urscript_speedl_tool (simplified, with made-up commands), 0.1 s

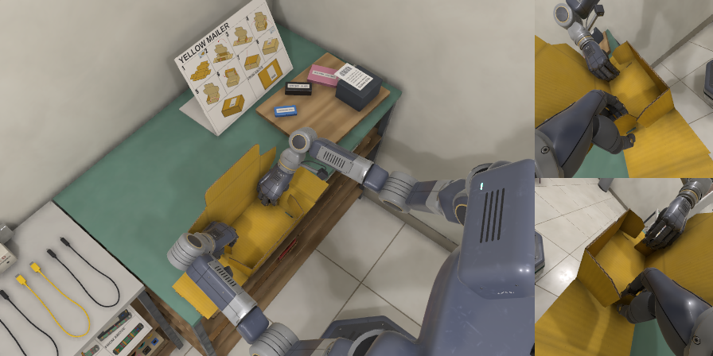R 20 1241 691, -8 99 6, -66 -1 -75, 0, tips 13 38 124, 20 50 125, 5 52 124, -13 52 121, -26 53 109. L -123 1200 512, -7 100 6, -61 1 -80, 36, tips 15 -20 124, 21 -72 125, 4 -71 125, -13 -72 122, -28 -74 109. Base. Camera 2039, 0 85 53, 100 0 0

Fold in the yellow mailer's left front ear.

right: speedl(in_tool([0.000, 0.000, 0.000, 0.00, 0.00, 0.00]), a=5)
right: rq_move(255)
right: set_thumb([0.000, 0.000, 0.000])
right: set_index([0.000, 0.000, 0.000])
right: set_middle([0.000, 0.000, 0.000])
right: set_ring([0.000, 0.000, 0.000])
right: set_little([0.000, 0.000, 0.000])
left: speedl(in_tool([0.010, 0.002, 0.092, 0.00, 0.00, 0.00]), a=5)
left: rq_move(177)
left: set_thumb([0.000, -0.012, 0.000])
left: set_index([0.000, 0.018, 0.000])
left: set_middle([0.000, 0.018, 0.000])
left: set_ring([0.000, 0.019, 0.000])
left: set_little([0.000, 0.019, 0.000])
set_base([0.000, 0.000, 0.00])
